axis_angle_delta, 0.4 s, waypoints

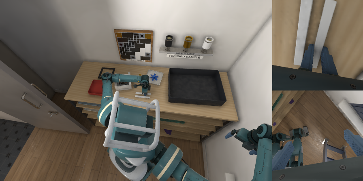R 361 -441 283, 0 0 -100, 0 -100 0, 110. L 422 245 12, 0 0 -100, 84 55 0, 17. Base. Camera -67 -175 1055, 37 41 -84, 66 -75 -7

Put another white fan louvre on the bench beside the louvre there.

right position: 0.0 0.0 0.0
left position: 0.0 0.1 -0.1; gripper: 3.2
base: 0.0 0.0 0.0
